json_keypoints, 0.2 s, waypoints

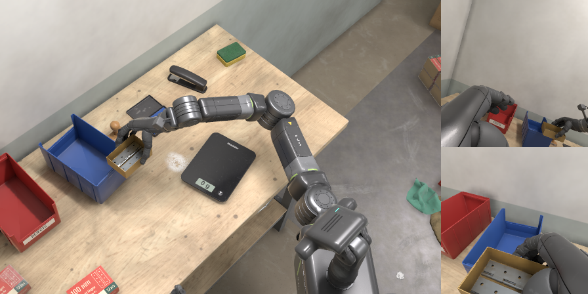R 556 -407 182, 34 46 -82, 80 -60 0, 71, tips 15 2 125, 21 89 126, 4 88 126, -12 88 121, -28 86 109. L 361 79 381, 5 -91 -40, -93 10 -35, 96, tips 15 12 123, 21 -106 124, 4 -106 125, -13 -107 122, -28 -104 102. Camera 416 430 1494, -8 -55 -83, -100 3 7
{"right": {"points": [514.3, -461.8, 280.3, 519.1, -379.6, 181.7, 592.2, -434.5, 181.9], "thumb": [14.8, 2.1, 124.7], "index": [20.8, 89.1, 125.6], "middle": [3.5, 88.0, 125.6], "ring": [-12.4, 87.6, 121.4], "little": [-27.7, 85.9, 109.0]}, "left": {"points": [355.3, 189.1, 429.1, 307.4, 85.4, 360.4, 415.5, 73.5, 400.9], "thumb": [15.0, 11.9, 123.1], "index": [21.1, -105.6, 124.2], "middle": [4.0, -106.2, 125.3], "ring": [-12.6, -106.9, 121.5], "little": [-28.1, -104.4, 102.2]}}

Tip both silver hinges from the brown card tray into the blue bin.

{"right": {"points": [540.5, -509.4, 292.6, 545.5, -434.7, 191.3, 608.9, -477.9, 191.6], "thumb": [15.0, 9.5, 125.4], "index": [20.8, 86.4, 125.8], "middle": [3.6, 84.5, 125.4], "little": [-27.7, 85.6, 109.0]}, "left": {"points": [355.1, 189.0, 429.0, 307.3, 85.3, 360.4, 415.3, 73.5, 401.0]}}
